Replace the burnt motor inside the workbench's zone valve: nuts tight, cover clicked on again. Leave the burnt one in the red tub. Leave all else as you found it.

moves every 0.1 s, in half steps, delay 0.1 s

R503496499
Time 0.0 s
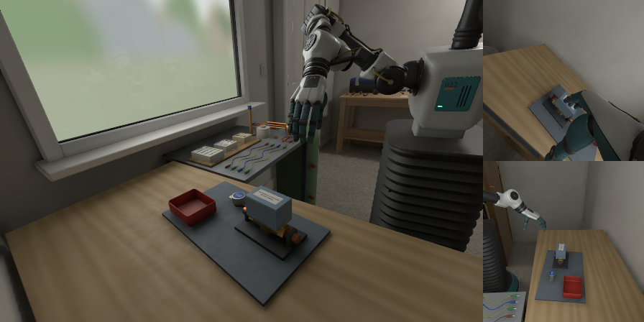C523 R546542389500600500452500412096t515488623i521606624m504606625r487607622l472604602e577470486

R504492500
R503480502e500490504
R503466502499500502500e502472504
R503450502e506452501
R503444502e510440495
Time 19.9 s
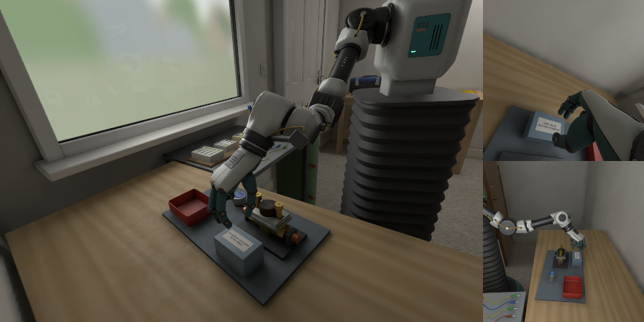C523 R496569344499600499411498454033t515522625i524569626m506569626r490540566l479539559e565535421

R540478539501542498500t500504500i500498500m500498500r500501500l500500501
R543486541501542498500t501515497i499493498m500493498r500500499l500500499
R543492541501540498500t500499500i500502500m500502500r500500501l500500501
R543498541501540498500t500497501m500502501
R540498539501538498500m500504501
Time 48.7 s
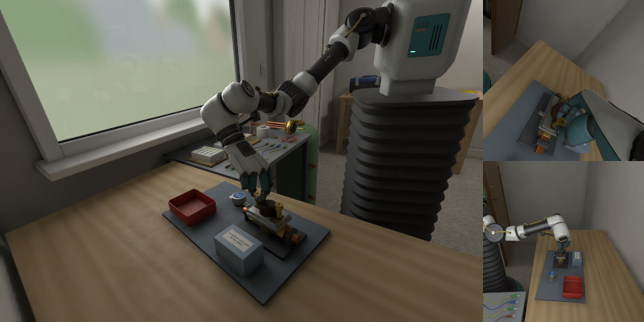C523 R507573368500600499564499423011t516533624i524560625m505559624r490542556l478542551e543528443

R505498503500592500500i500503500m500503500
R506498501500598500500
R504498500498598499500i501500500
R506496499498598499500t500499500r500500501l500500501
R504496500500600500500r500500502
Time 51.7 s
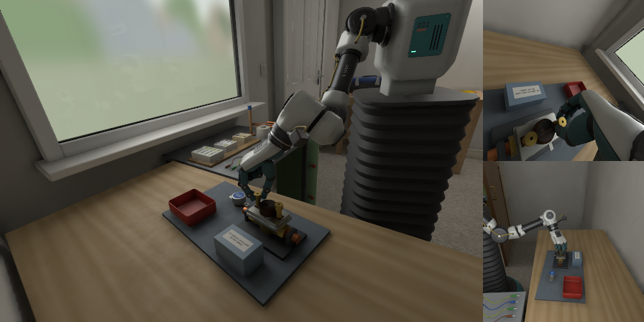C523 R508573368501600500400501499010t515535624i524560625m506560625r491540559l479540554e572547432

R502496501499384502500t501514495l500501498
R502496501500384500500t501516494i499493497m500493497
R502496501498382499500t501518493i498492497m500492496r499501499l500501499
R502496501498388499500t501518493
R502496501498394499500r499502499
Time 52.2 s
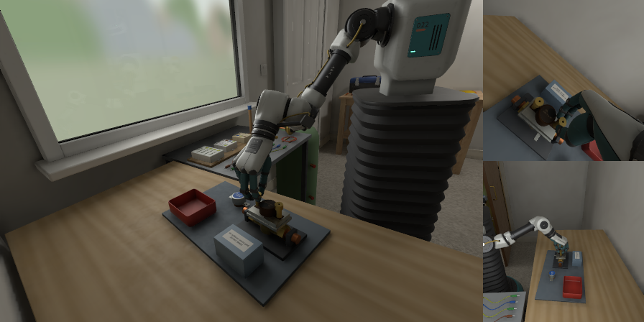C523 R508573368500600500447500415009t515535624i523559625m506560625r490541557l478541551e557546457

R501496498500398500500
R501496498500402500500
R501496498500404500500
R500496500499400497500
R501496498499400497500t501516495i499493498m500493498
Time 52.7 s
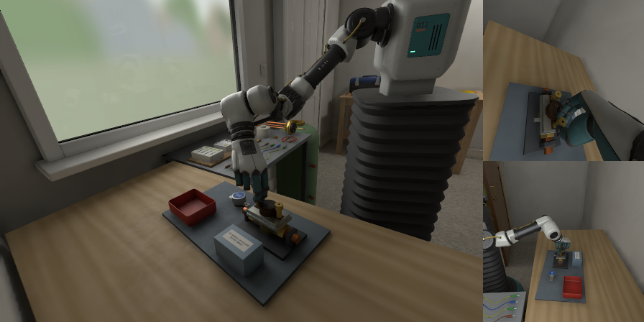C523 R507573368499600500530500405009t515535624i523559625m506560625r490543556l478542551e544534457

R504496498498430499500t500506498i500497499m500497499
R506496499500470500500t499499500i500501500m500501500
R504496500502526501500t499498500i500503500m500503500
R503496502503570499500t499498500i499503500m500504500
R505496503500594500500
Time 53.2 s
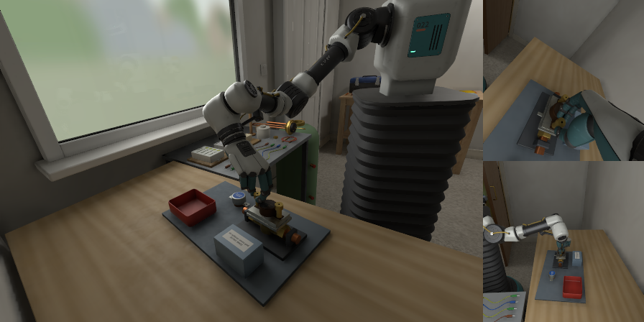C523 R507573368500600500547500412016t515531624i523562625m506562625r490543556l478542551e543531450

R505498503500598500500i500501500
R506498501498598499500
R506498499498598499500t500499500r500499501l500499501
R506498499500600500500i500501500m500501500r500497503l500498504
R503498499500604500500t500498500r500498506l500499503
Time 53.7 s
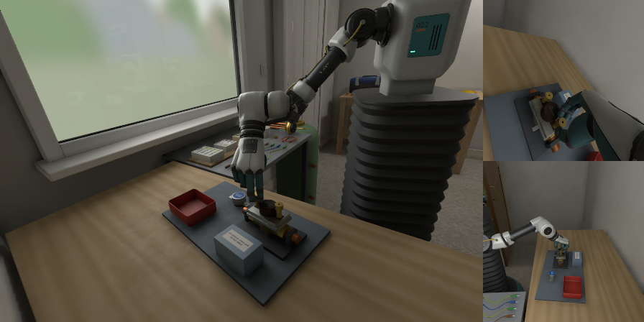C523 R508573368500600499473499404018t515531624i523563625m506563625r490542557l478541552e547538462

R503498499500612500500l501498503
R503498499502616501500l501499504
R503498499503618499500r500500502l501499504
R503498499503618499500i501501500r500500502l500501503
R503498499503616499500r500500502l500500502
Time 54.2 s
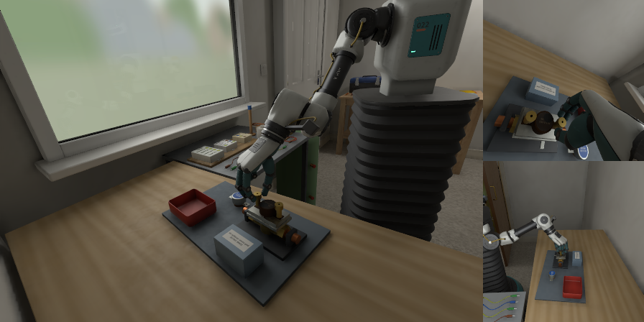C523 R508572368500600498406500467020t515529624i523564625m506564625r490540563l479539558e566549447

R503498499503616499500r500500502
R503498499503618499500r500500502
R504496500503614499500
R504496500504608498500
R503494502503582499500t500504500i500496500m500496500
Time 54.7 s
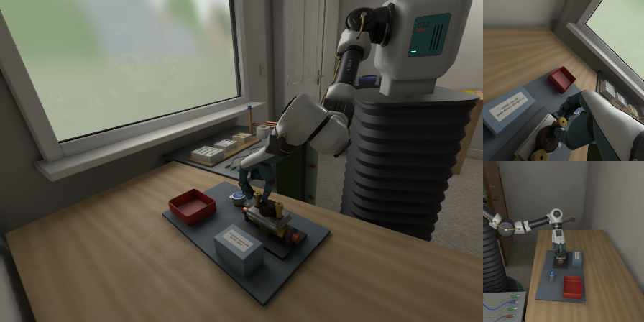C523 R508573367500600499420500560020t515529624i524565625m506564625r490540566l478539560e573540421

R503494502500544500500
R505496503500514500500t500504500i500496500m500496500
Rt500504500i500496500m500501500
Rt500499500i500496500
Rt500501500i499500500m500499500
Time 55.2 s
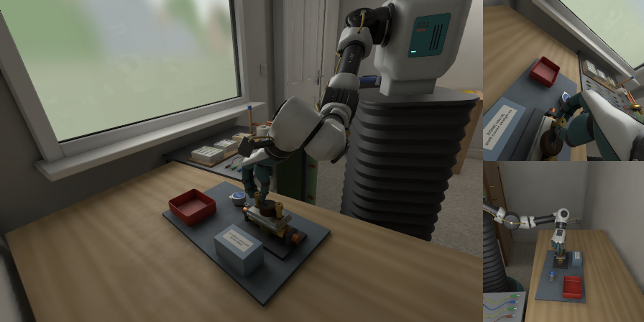C523 R508573368500600500440500580013t515533624i524560625m506562625r490540566l478539560e571531412

Rt501509497i498497498m500494498r500500499l501500499
R503496502500492500500t501511497i498496498m500493498r500500497l501501497
R503496502500458500500t501508498i499496499m500496499
R503496502500422500500t501510497i499495499m500495498r500500497l501500497
R503496502500398500500t501511496i499493498m500494497r500500497l501500498
R502496504499388502500l500500498
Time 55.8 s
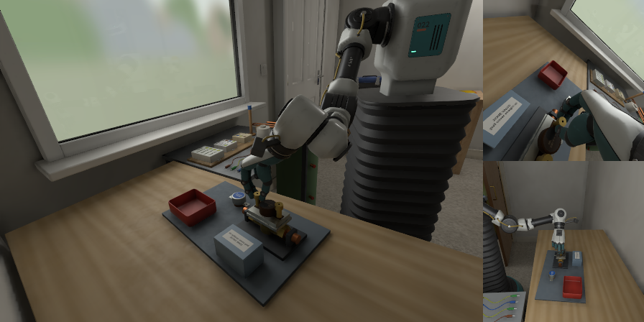C523 R508573367500600500422500562011t516535624i523561625m506561625r490540563l479540557e572537418

R501496503499384502500r500500497l500500498
R502496501500384500500t500511496l500500498
R502496501500384500500t500514496i499493498m500494498r500501497l500501498
R502496501498384499500t500513496i499494498l500501498
R502496501498382499500r500501498
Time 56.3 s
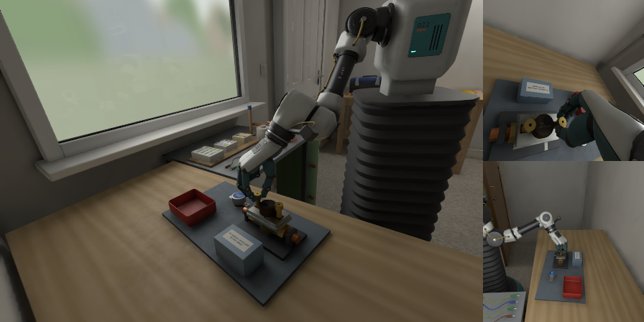C523 R508573368500600500405500470010t515534624i523559625m506560624r490540559l479540553e568549443

R502496501498384499500t501515495i499493498r500501499l500501499
R502496501498388499500t501517494i499493497m499493497l500501499
R502496501498394499500i499492497m499492496r500501499
R503496499498398499500r500501499
R501496498500400500500t502517494r499501499
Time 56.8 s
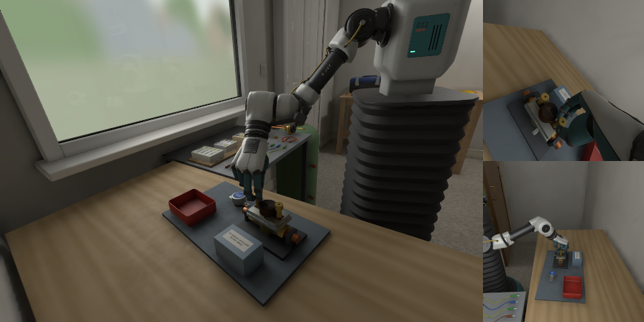C523 R508573368500600500480500402009t515535624i524559625m505560624r490542556l478541551e547538461

R501496498500402500500
R501496498500402500500
R501496498498402499500t501515495i498494498m500494498r500501500
R504494498498430499500t500506498i499497499m500498499
Rt500499500i500501500m500501500r500499500
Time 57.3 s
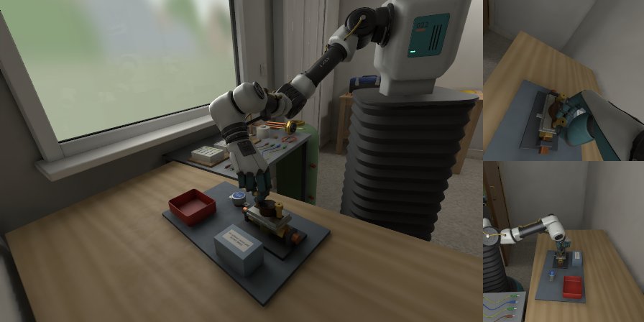C523 R507573368500600500553500415009t515535624i524559625m505559624r490542556l478542551e543530447

R504496500500524500500t499498500i500503500m500503500r500499500
R503496502500568500500t499498500i500503500m500504500
R504498505500594500500m500502500
R505496503500598500500m500501500
R507496500500584500500t500505500i500497500m501497501r500498510l501498509
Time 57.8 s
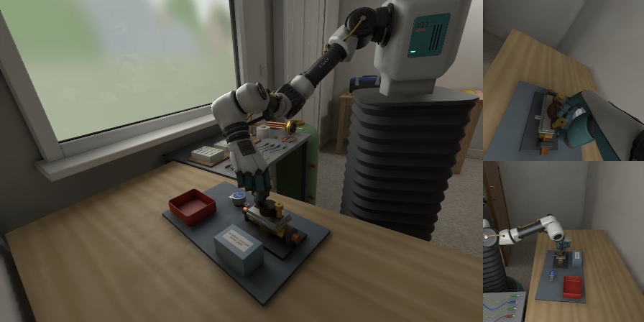C523 R507573368500600500531500405016t515531624i524562625m505562624r490542556l478542551e543533455

R506496499498550499500
Ri500497500m501500500
R500498500500504500500t500499500i500496501m500502500
hold
R503498499t501504499i499500500m500499500
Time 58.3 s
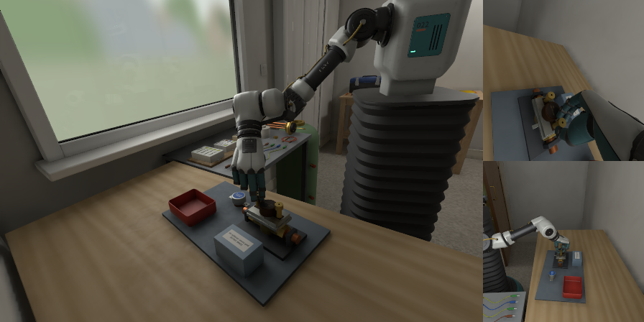C523 R508572368500600499492499400014t515532625i524559626m506563625r490540566l479539560e546537461

Rt501513496i499498498m500495498r500501498l500500498
Rt502516496i499496498m500494498r500500497
Rt501512497i499496499m500496499r500500497l501500497
R503496499500488500500t501514496i499494498m500495498r500500497
R503498499500456500500t501516494i499493497m500493497r500500497l501501498
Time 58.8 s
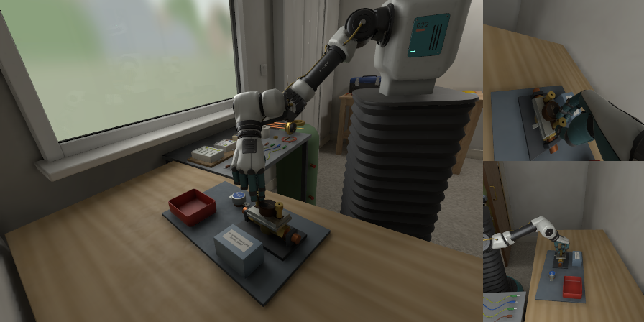C523 R508572368500600499492499400011t515534624i524559625m506561625r490540563l479540558e546537462

R500498500500428500500t501515495r500500497l500500498
R500496500500416500500r500500497l500500498
R501496498500414500500t501517494m499493497l500500498
R501498498500414500500t501519493i498492497m499492497r500501497l500501498
R503494499500426500500t501521492i498491496m499491496l500501498
